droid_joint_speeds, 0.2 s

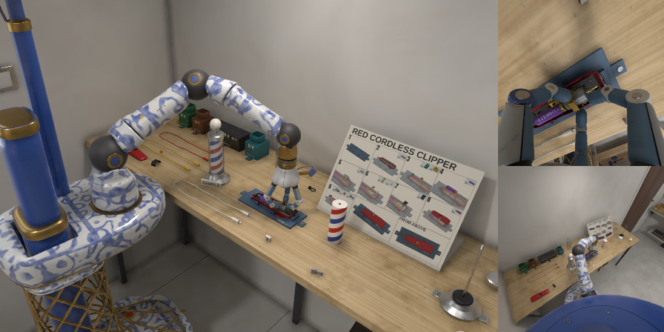R joints 3 57 -55 83 45 63 79, 486 -328 33, -5 -6 -100, -81 -59 7, 29, tips 0 -24 132, 17 10 131, -20 12 133. Torso joints 534. Base. Camera -342 -1126 872, 55 65 -52, 77 -64 1

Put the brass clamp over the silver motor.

[0.00, 0.00, 0.00, 0.00, 0.00, 0.00, 0.00, 0.90, 0.000, 0.000, 0.000, 0.000, 0.000, 0.000, 0.000, 0.000, 0.000, 0.000, 0.000, 0.000, 0.00]
